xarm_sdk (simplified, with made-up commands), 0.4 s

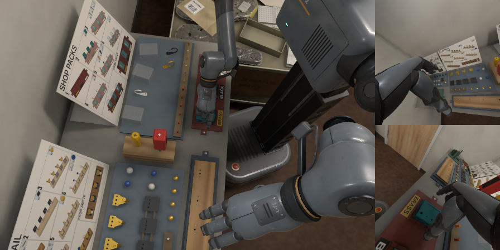R 344 -38 47, 1 1 -100, 44 90 1, 70, tips 17 -12 122, 29 105 124, 6 44 77, -13 40 67. L 500 348 558, 0 0 -100, -100 0 0, 96, tips 17 13 122, 29 -106 123, 6 -107 125, -18 -107 121. Base. Camera 628 347 1097, -17 -32 -93, -94 34 6
right.set_servo_cartesian([344.1, -38.4, 47.5, 179.2, 0.3, 153.7])
right.set_gripper_position(624)
right.move_thumb(16.7, -12.4, 121.8)
right.move_index(29.0, 105.1, 123.6)
right.move_middle(5.6, 43.9, 76.9)
right.move_ring(-13.1, 40.5, 66.6)
left.set_servo_cartesian([500.5, 347.5, 557.7, 180.0, 0.0, -90.0])
left.set_gripper_position(850)
left.move_thumb(16.9, 12.6, 122.0)
left.move_index(29.1, -106.0, 123.5)
left.move_middle(5.6, -106.9, 124.6)
left.move_ring(-18.0, -107.0, 121.0)
base.move(0.0, 0.0, 0.0)

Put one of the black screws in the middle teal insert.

right.set_servo_cartesian([342.8, -44.3, 55.3, 179.1, 0.6, 153.2])
right.set_gripper_position(506)
right.move_thumb(16.7, -0.5, 123.8)
right.move_index(28.0, 95.2, 125.6)
right.move_middle(5.6, 43.7, 75.2)
right.move_ring(-13.3, 40.6, 66.1)
left.set_servo_cartesian([500.5, 347.4, 557.8, 180.0, 0.0, -90.0])
